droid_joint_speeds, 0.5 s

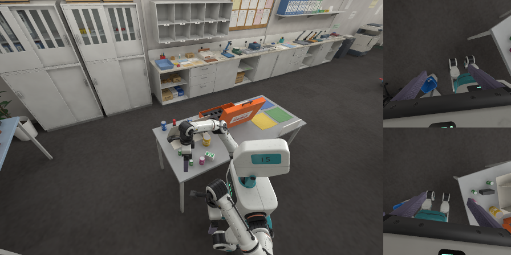R joints 149 8 -118 51 -34 115 -140, 428 -104 437, 0 0 -100, 0 -100 0, 128. L joints 155 36 -105 88 143 -115 57, 319 193 411, 0 0 -100, 0 -100 0, 128. Torso joints 229. Base. Camera 440 464 1228, -5 -73 -68, -100 4 3

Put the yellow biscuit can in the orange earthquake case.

[0.00, 0.00, 0.00, 0.00, 0.00, 0.00, 0.00, 0.00, 0.00, 0.00, 0.00, 0.00, 0.00, 0.00, 0.00, 0.00, 0.000, 0.074, -0.012, -0.627]
